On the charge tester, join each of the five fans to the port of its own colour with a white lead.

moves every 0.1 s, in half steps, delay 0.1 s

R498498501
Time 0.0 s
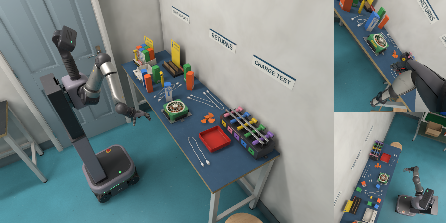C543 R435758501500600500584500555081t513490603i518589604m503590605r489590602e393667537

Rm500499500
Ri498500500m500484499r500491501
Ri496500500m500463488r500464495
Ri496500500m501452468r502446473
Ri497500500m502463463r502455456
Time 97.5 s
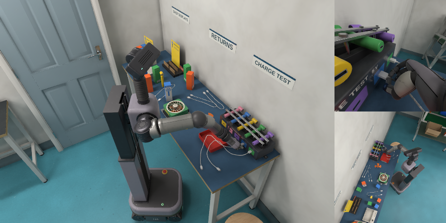C543 R592809483556578529546500411000t514530589i515549590m506537556r492534551e521719461

R495502496t500490501i498511501m500500505r500500504
R494498494t500496499i499505500
R490480494t500500499i500501500
R485458495i500498500
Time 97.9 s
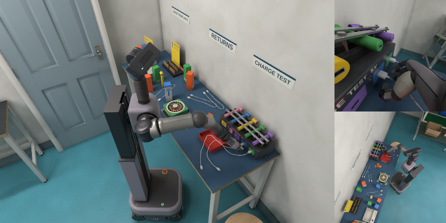C543 R591809482556578529546500411019t514518591i514562591m506537562r492534555e521719460

R474434487498500504500
R464422482497500506500
R460424479495500507500
R464438482497500506500
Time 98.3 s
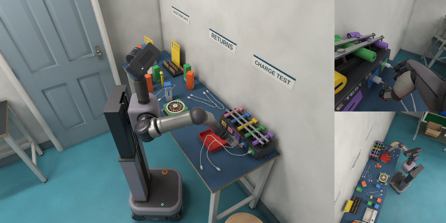C543 R588800480554579528546500411017t514519590i514560591m506537562r492534556e519710458

R474460487
hold
hold
hold
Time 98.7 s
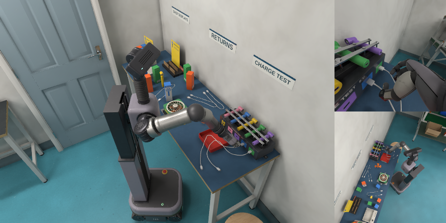C543 R584794478553581527546500411017t514519590i514560591m506537562r492534556e517701455

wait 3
R486502492498514504500t500501500i500498500
R474508483497528506500t500508498i501492497m500499498r500500498
R464512475498540508500t500502499i500497499m500499500r500500499
R460516472498546508500t501509497i502492497m500500498r500500498
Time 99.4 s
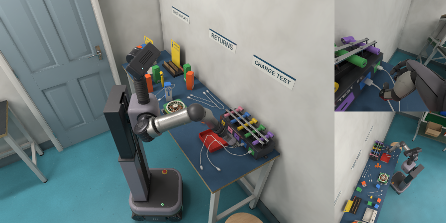C543 R582794476553582524541500409014t514521590i514557591m506537562r492534555e517701455

R459516470498548508500t500498501i499503502m499500501r500500501
R458518471496548509500
R458516471498548508500t500495502
R459516470498548508500m500500501
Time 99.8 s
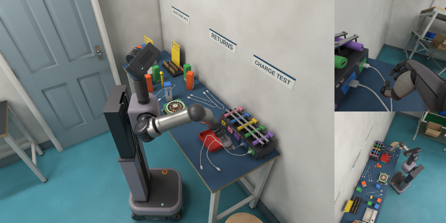C543 R576797471553584509517500401010t514524590i515555591m505536562r492534555e517703457

R459516470501548509500i500501500
R461518469501548509500
R460518468501548509500
R458518469501548509500
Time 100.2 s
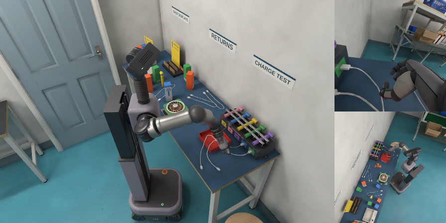C543 R570800466550587495490500400013t514521591i514558592m505536562r492534555e518706456

R460516468501548509500
R458516469503548510500
R461516469503548510500
R461516469505548509500
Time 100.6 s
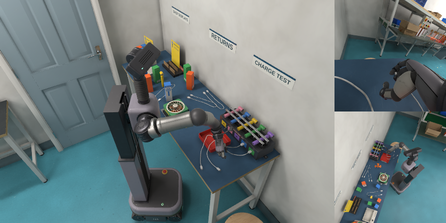C543 R564803460543589484465500406014t514521591i514558592m505536562r492534555e519710455

R462516467504548507500
R462516467504548507500
R460516468504548507500
R461516469504548507500
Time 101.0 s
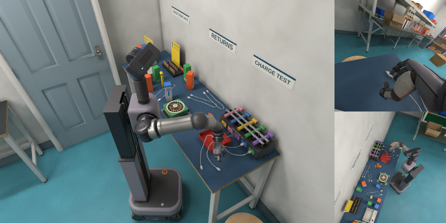C543 R557806455534591476442500419014t514521591i514558592m505536562r492534555e520713451

R461516469506546506500
R467514471506542506500
R476510479505530504500
hold
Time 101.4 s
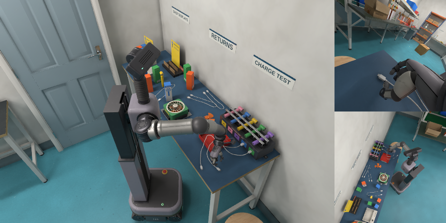C543 R551808450524593471423500436014t514521591i514558592m505536562r492534555e520716445

hold
hold
hold
hold
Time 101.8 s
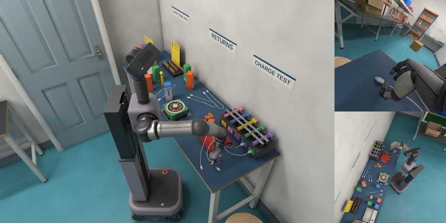C543 R550809448520593471419500442014t514521591i514558592m505536562r492534555e520717444

R498498501
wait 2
R500510496500490500500
R504524491500480500500
R504536486500474500500
R505540488499476498500
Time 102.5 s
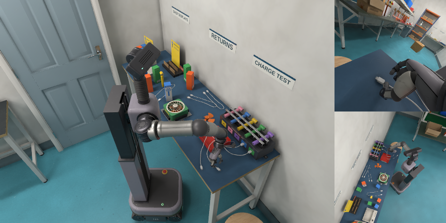C543 R550811447521594472421499439014t514521591i514558592m505536562r492534555e520717444

R502536492499484498500
R500530496
R500518500
R500510500500498500500
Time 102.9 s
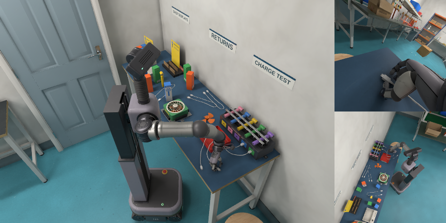C543 R551817446525593474428500431014t514521591i514558592m505536562r492534555e521720444

hold
hold
hold
R498498501t500505500i500495500
hold
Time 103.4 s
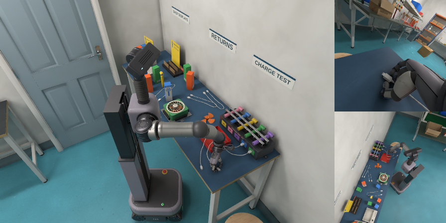C543 R551818446525593474428500430013t514521590i514558591m505536562r492534555e521721445

R498496501
Ri501495500
Ri501495500
Rt500501500i501495500
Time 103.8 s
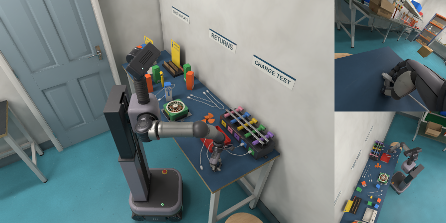C543 R551818446525593474428500430006t515526590i515553592m505536562r492534555e521721444

Rt500502500i500495500
Rt500499500i500499500
Rt500501499i500498499m500500499
Rt501503498i501497497m500500497r500500497
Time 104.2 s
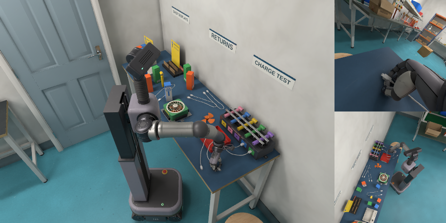C543 R551818446525593474428500430004t514526591i515549592m505536562r492534555e521721444

hold
Rt501504498i501496498m500500497
Rt500504499m500500497r500500498
Rr500500498
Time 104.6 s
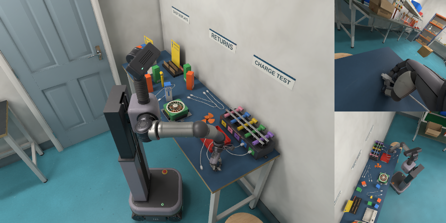C543 R551818446525593474428500430003t515527590i516548591m505536559r492534553e521721444

R499486503t500506498i501493497m500500497r500500498
R501466502500498500500t501510496i502490495r500500498
R507442508500490500500t501511495i502489494m500500497r500500498
R513424518501478502500i501489494r500501498
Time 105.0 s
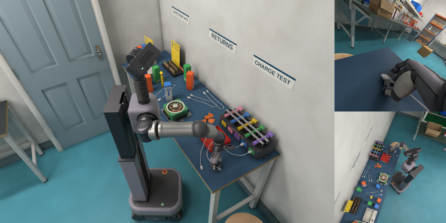C543 R551816446525593474428500430002t515527590i517548592m505537556r492534550e521720444

R521420527501466502500t502512495e488432507
R527428535501458502500i502488493m500501498r500501498e488440512
R531440537501454502500e490450518
R534450538502452503500
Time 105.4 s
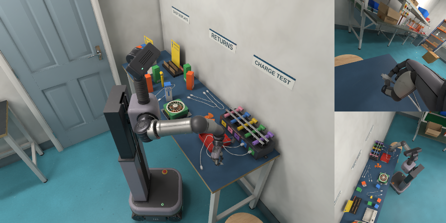C543 R554805449528594479440500420002t514527590i515548592m505537554r492535548e519710444

R534454538502452503500
R534456538502450503500r500501499
R534458538499450503500
R534458538499450503500
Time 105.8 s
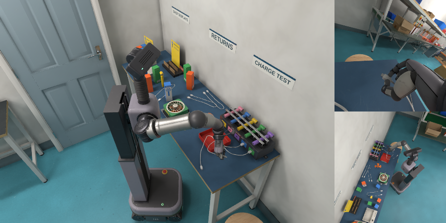C543 R559797455530594488463500407003t515527591i516548592m505538553r492535547e517704447

R534458538499450503500
R534456538501450502500
R534456538501450502500
R534458538499450503500
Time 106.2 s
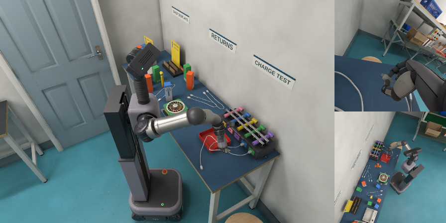C543 R565791461531595496489499401003t515527591i516548592m505538553r492536546e516699448

R534458538499450503500
R537458539499450503500
R540462541499452503500
R547468544499452503500
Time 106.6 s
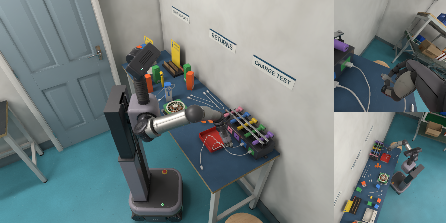C543 R571784468529595504517499401003t515527591i516548592m505538553r492536546e514695447

R558490547499458503500
R568516548498468501500
R570536545
R565542540500492500500
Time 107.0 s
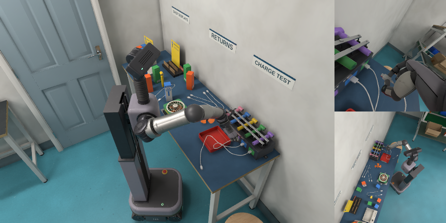C543 R579782475526596510539499408003t515527591i516548592m505538553r492536546e515697449

R556538532
R546530527
R533520517
R519510512
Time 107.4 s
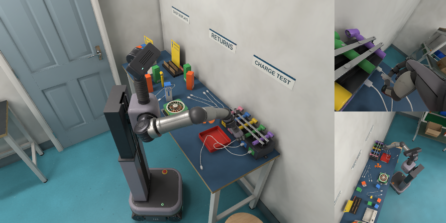C543 R589788480525596511543499409003t515527591i516548592m505538553r492536546e519707455

hold
hold
hold
hold
hold
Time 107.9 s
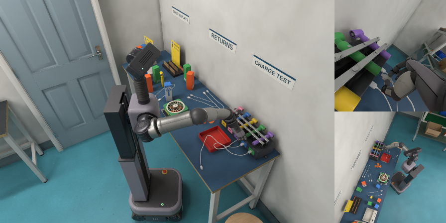C543 R592790482525596511543499410003t515527591i516548592m505538553r492536546e519710457

hold
R503500501500500493500
R505500501501498486500
R506500503
R507498505
R507498505500500496500
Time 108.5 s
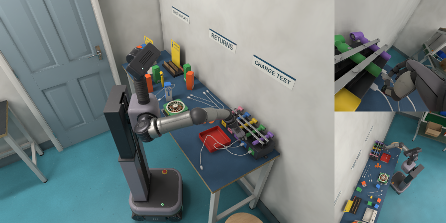C543 R593790482530595512543497410003t515527591i516548592m505538553r492536546e519710457

R506498506
hold
hold
hold
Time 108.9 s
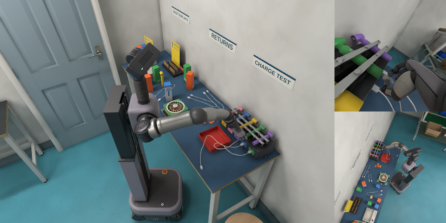C543 R594790482532594512543497410003t514527591i516548592m505538553r492536546e519710458

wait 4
R498498501499500503500
R496498500498502504500
R493498500499502505500
R490498499497502506500
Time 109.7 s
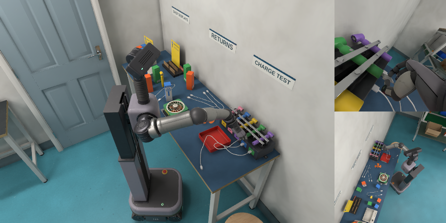C543 R593790482531594511543497410003t515527591i516548592m505538553r492536546e519710458

hold
hold
hold
hold
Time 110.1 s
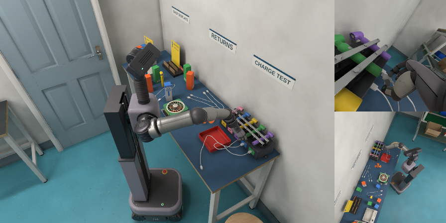C543 R592790482529595510542497409003t515527591i516548592m505538553r492536546e519710458

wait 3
R498498501501496490500
R499496503503492485500
R501496502503492485500
R502498503501496490500
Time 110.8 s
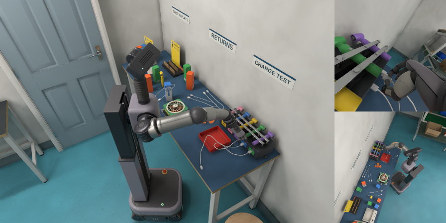C543 R593790482533594511544495410003t515527591i516548592m505538553r492536546e519709458

R502498503
R503498505
R503498505
hold
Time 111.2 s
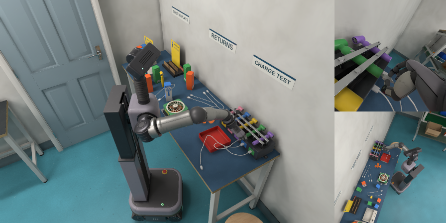C543 R593790482535593512545494411003t515527591i516548592m505538553r492536546e519709458

R502498503
hold
hold
hold
